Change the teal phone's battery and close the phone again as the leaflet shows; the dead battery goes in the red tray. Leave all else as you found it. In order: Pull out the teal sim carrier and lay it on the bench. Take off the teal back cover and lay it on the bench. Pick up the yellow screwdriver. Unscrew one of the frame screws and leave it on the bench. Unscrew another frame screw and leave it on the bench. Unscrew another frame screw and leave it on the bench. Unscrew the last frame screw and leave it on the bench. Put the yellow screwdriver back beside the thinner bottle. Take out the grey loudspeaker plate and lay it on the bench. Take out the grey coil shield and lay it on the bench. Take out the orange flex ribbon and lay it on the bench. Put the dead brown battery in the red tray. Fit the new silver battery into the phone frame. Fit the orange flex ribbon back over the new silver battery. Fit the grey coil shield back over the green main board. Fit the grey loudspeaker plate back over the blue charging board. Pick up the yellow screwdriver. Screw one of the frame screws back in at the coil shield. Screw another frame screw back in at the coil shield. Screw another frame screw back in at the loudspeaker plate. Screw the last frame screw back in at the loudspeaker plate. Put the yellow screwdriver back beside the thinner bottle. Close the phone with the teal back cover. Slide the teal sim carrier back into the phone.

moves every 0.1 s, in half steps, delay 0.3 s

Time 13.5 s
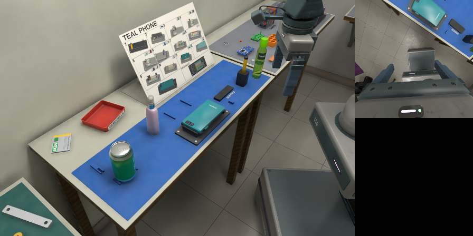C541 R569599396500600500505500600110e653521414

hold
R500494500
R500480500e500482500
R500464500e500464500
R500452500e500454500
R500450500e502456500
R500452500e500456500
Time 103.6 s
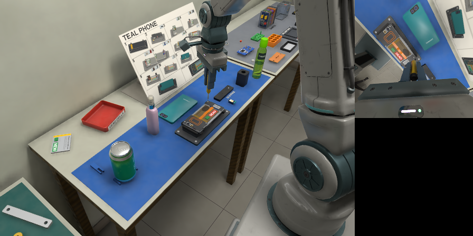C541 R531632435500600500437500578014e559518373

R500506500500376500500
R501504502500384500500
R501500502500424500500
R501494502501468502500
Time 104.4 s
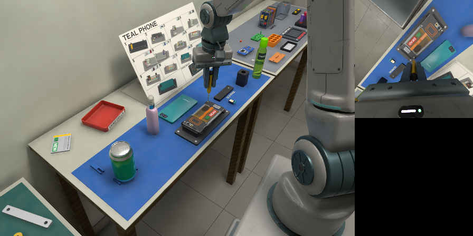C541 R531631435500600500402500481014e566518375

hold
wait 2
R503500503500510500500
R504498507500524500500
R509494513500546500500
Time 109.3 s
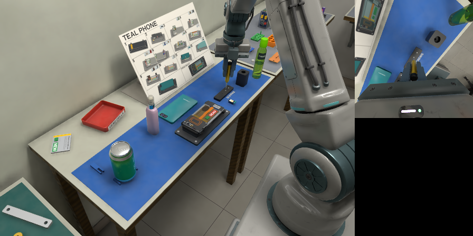C541 R551638461500600500600500496014e549530388

hold
R504502505492500507500
R508500509485500513500
R512502514476500521500
R512502514471500522500
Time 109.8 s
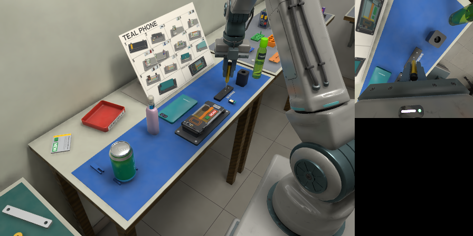C541 R551639461499600499600501496014e549531389

R513502515471500522500
R512504514474500522500
R504502507483500514500
R500502500
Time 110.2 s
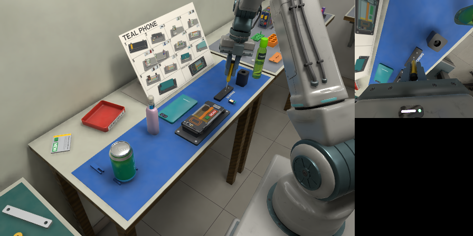C541 R553639464485597480599514494014e556538400

hold
R496500495
R496500495
R495498494
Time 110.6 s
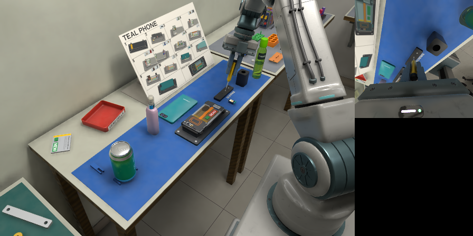C541 R553640465478594473598520493014e559541404

R495490494503500497500
R495484494505500496500
R496486495505500496500
hold
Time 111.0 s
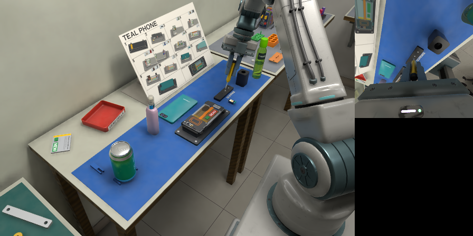C541 R553639464479594474598520493014e558540403

hold
hold
hold
R498492494499506498500
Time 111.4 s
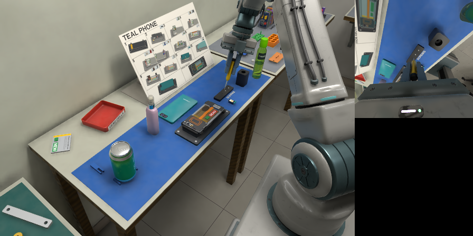C541 R552637463481595476598518493014e557538401

R494484487496516495500
R489470475495532491500
R484460463491548487500
R479456454490564482500
R477460449489572478500
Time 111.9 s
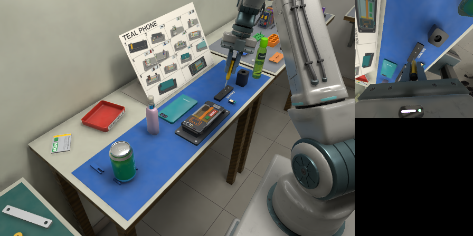C541 R551633460481595476596514477014e556536398

R476470444490576477500
R476482444493578477500
R476492444496580477500e468470435
R477498446496580477500
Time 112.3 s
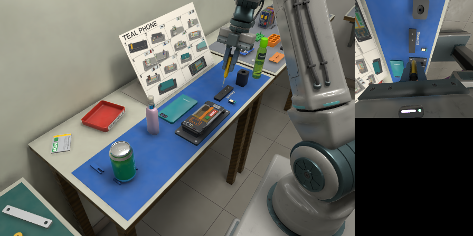C541 R547626451483596479578500437014e551527386

R474500446497580479500
R477500446500580479500
R477500446502580480500
R477500446503582482500
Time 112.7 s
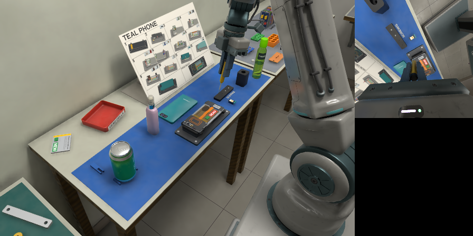C541 R542625440488598485531490405014e546522373

R477500446503582485500
R476500444504582486500
R476502444505582488500
R476506444504582489500e482494439
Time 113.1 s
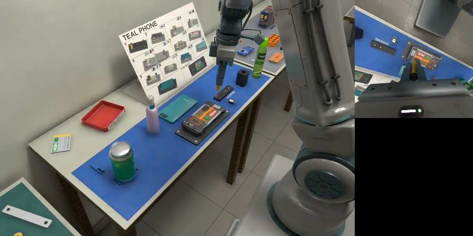C541 R537625428494600493473491404014e543517360

R477512446503582492500e479500444
R477516449502578493500
R479516454502566496500
R483514465500554497500e458514460
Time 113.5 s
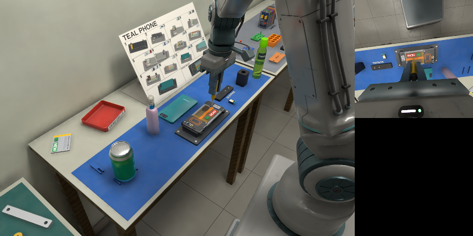C541 R532627417498600499425498434014e540516347

R489512475499536498500e454518468
R493508485500522500500e465516477
R498504494500510500500
R499500498500504500500
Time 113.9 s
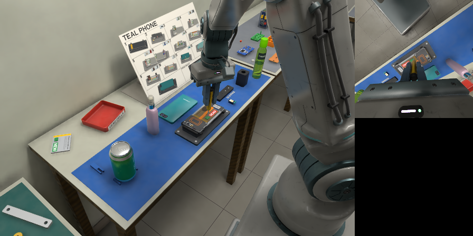C541 R528630409500600500405500468014e533518339

hold
hold
hold
hold
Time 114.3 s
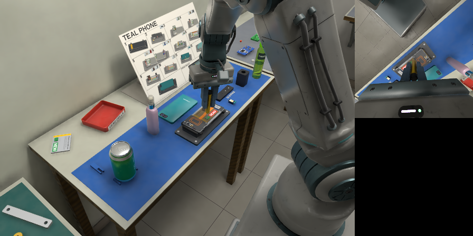C541 R528630409500600500404500473014e531519338

hold
R500504500
R501508502e483508499
R501508502e476512497
R498506501e480512496
R500506500e489508499
R500506500500492500500
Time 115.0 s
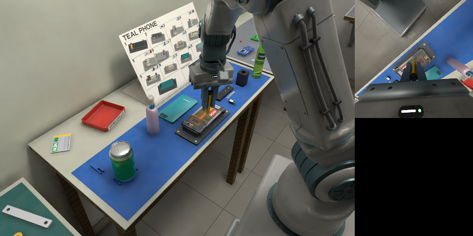C541 R528631409500600500404500473014e528520338

R500506500501450502500
R502506499501404502500
R503506500501378502500e565468533
R501506502500374500500
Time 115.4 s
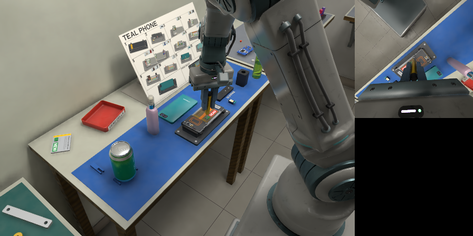C541 R528632409500600500405500468014e529520338

R501506502500372500500
R501504502500372500500
R501504502500372503500
R501506502500372503500
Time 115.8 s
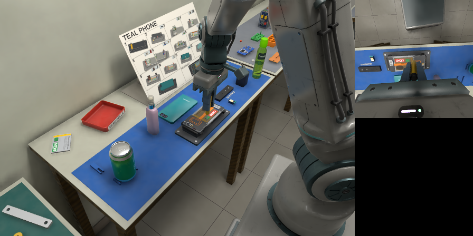C541 R528632409500600500460500409014e541515344

R498506501501372502500
R498504501502372499500
R498504501500372500500
R498506501500372500500
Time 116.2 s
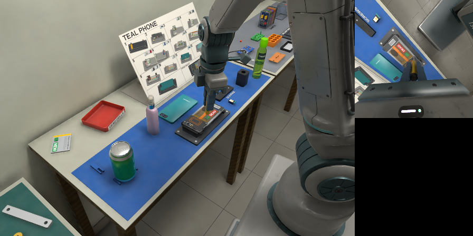C541 R528632409499600500546500411014e548513348

R500506500501370502500
R499504498501370502500
R499506498500372500500
R499506498500372500500
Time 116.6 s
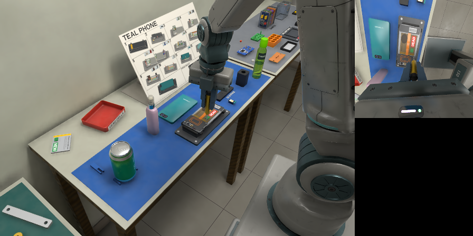C541 R528632409500600500598500481014e552512351

R499506498500372500500
R499506498500372500500
R499506498500372500500
R499506498500372500500
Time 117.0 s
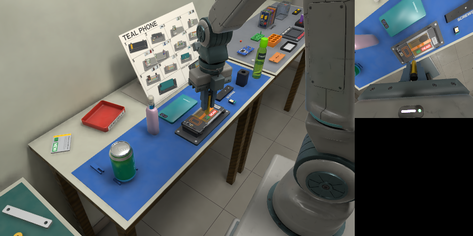C541 R527632409500600500568500573014e555512352

R502506499500372500500
R502506499500372500500
R502506499500372500500
R502506499500370500500
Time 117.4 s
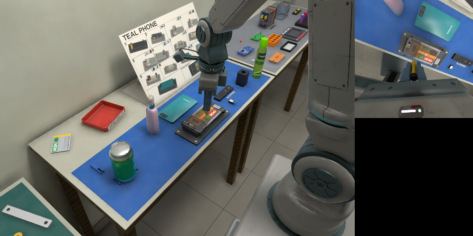C541 R527632409500600500497500600014e557511354

R502506499500370500500
R502506499500380500500
R502506499500422500500
hold
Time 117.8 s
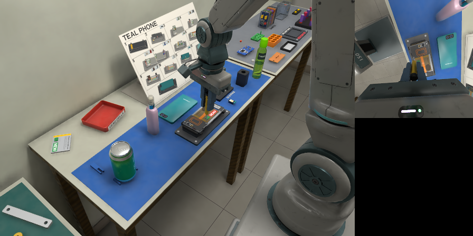C541 R527632409500600500420500560014e560511355

R500506500500492500500
hold
hold
hold
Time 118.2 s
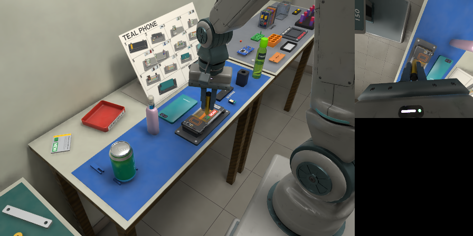C541 R527632408500600500402500519014e561511355

hold
R500500500
R500494500500508500500
R500494500500550500500
R500496500500596500500
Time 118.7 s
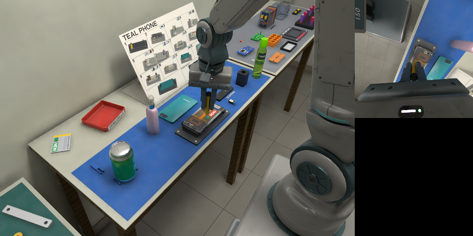C541 R527632408500600500402500518014e561511355

R498498501500622500500
R498500501500626500500
R500500503500626500500
R500500503500626500500
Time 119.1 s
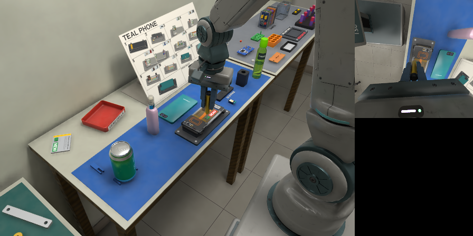C541 R527631408500600500419500558014e560511354

R500500503499626498500e484502490
R500500500499626498500
R500500500499626498500
R501500502500628497500
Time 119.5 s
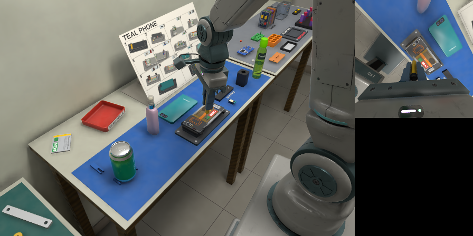C541 R527631409499600500494500600014e558511353

R501500502502628499500
R501500502500626500500
R503500500500626500500
R501500502499626498500
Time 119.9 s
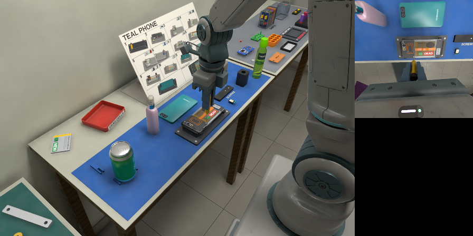C541 R527631409500600500575500567014e555512352

R500500500499626498500
R502500499500628500500
R502500499500628500500
R502500499502626499500e480502486
